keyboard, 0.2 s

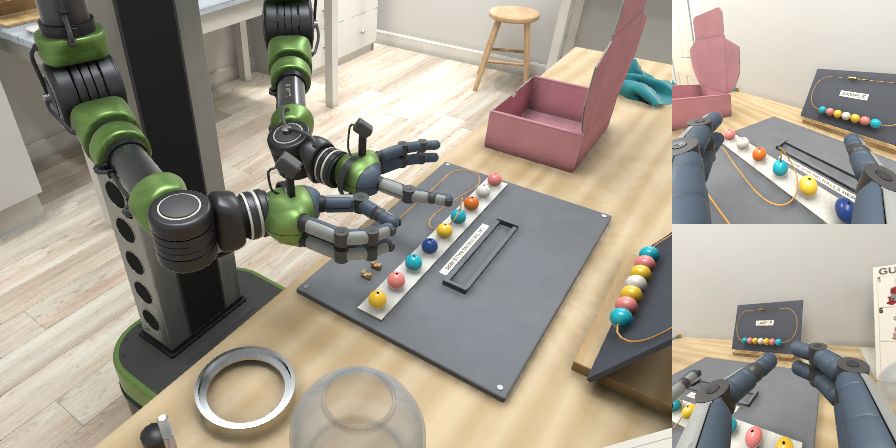R 55 383 517, 96 0 -29, -29 0 -96, 14, tips 0 -16 146, 12 15 147, -12 15 147. L 151 428 722, 100 0 -2, -2 0 -100, 126, tips 0 74 145, 12 -72 147, -12 -72 147. Base. Camera 523, 0 59 81, 100 0 0

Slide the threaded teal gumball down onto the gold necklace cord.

L> d1 r2 k3 q3 j3 x20 thumb 0 -8 0 index 0 8 0 middle 0 8 0
